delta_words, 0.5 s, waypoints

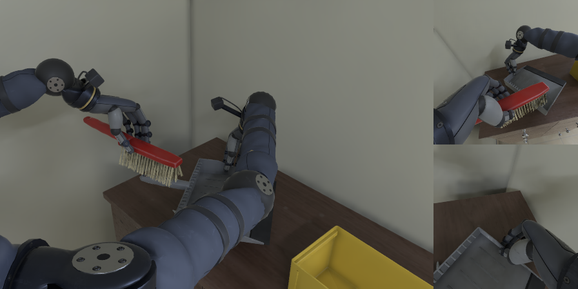R 42 617 880, -29 91 -30, -2 31 95, 0, tips 16 40 124, 20 53 125, 4 52 125, -12 48 122, -28 50 110. L -168 465 747, 35 91 -24, -60 3 -80, 30, tips 14 -24 124, 20 -69 125, 3 -68 125, -13 -66 121, -28 -65 109. Camera 694, 1 53 85, 100 -2 0

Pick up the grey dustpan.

R right 8 away 27 cw 21t504539477i499479490m501489495r501495498l500501500 L right 20 down 12 near 41 ccw 8 tipright 1 close 15t500458481i500525491m502513495r502506499l500501499
